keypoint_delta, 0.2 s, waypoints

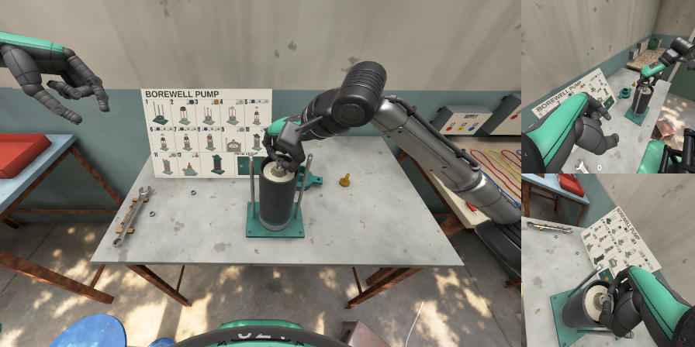R 43 312 315, -1 100 1, -64 -1 77, 5, tips 18 32 106, 18 60 108, 7 45 63, -10 43 56, -22 42 51. L -286 173 303, 45 84 -32, -58 0 -82, 16, tips 15 -25 124, 15 -69 125, 6 -43 74, -10 -40 66, -22 -39 60. Base. Head 0 45. Camera 555, 0 74 68, 100 0 0

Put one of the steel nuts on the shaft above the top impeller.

R500504500497500504503500496t500503499i501493496m500499501r500500500l500500500 L500500500496501495502501502t500500500i500500500m500500500r500500500l500500500 B500500500 E500500
